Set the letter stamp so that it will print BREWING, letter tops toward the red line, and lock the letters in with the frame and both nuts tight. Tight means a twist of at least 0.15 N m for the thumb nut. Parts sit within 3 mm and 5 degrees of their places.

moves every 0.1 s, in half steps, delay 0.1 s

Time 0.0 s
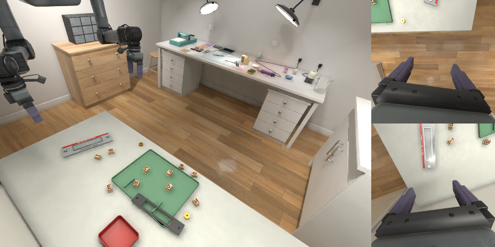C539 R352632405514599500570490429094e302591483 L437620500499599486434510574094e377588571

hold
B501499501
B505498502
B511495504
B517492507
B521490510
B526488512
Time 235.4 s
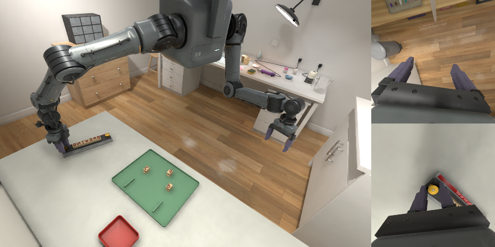C539 R360690412500600500504500600032e408565395 L629655410497599486448510585094e583624490

R500500500500500500487
hold
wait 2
R500500500
hold
R500500500500512500500
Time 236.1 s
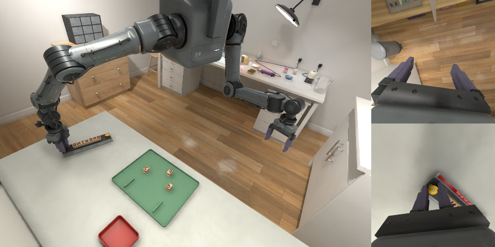C539 R360690412500600500504500600025e408565395 L629655410497599486448510585094e583624490

R500500500500532500500
R500500500500554500500
R500500500500570500500
R500500500500572500500
R500500500500562500500
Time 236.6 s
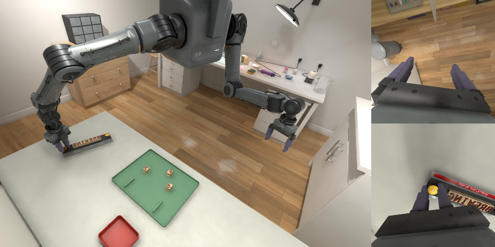C539 R360690412500600500546500589025e408565395 L629655410497599486448510585094e583624490

R500500500500542500500
R500500500500520500500
hold
hold
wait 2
R500500500500518500500
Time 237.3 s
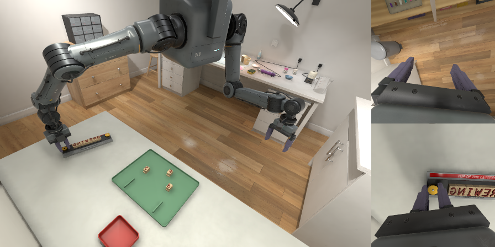C539 R360690412500600500567500574025e408564395 L629655410496599486448510585094e583624490

R500500500500538500500
R500500500500546500500
R500500500500542500500
R500500500500526500500
hold
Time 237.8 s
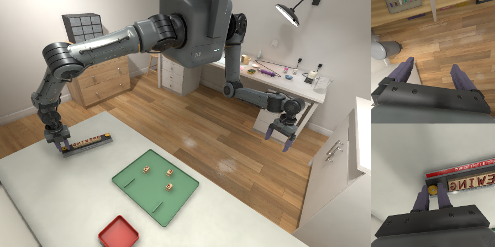C539 R360690412500600500586500551024e407564396 L629655410496599486448510585094e583624490

hold
hold
hold
R500500500500518500500
R500500500500536500500
R500500500500542500500
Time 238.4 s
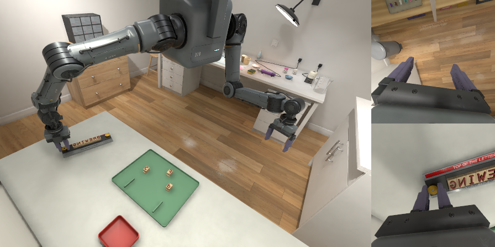C539 R360690412500600500590500543024e407563396 L629655410497599486448510585094e583624490

R500500500500540500500
R500500500500524500500
hold
hold
R500500500500502500500
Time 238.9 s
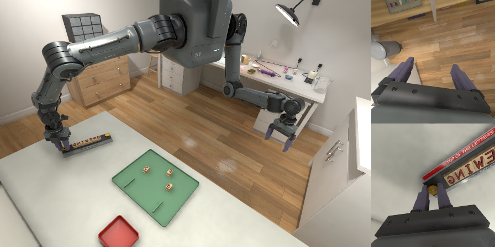C539 R360690412500600500598500518024e407563396 L629655410497599486448510585094e583624490

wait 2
R500500500500528500500
R500500500500552500500
R500500500500560500500
R500500500500556500500
R500500500500536500500
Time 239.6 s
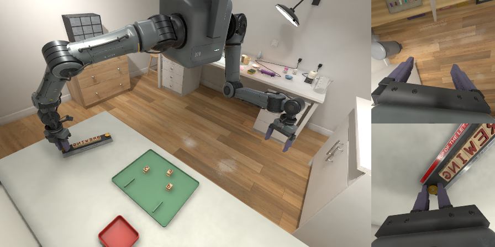C539 R360690412500600500599500483024e407563397 L629655410497599486448510585094e583624490

hold
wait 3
R500500500500502500515
R500500500500502500512
hold
hold
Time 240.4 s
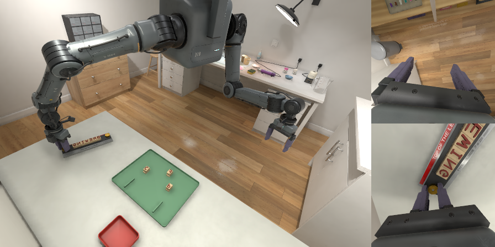C539 R360690412500600500596500472031e407562397 L629655410497599486448510585094e583624490

hold
hold
R501486501500498500500
R501460501500496500500
R507442504508484500500e519468455
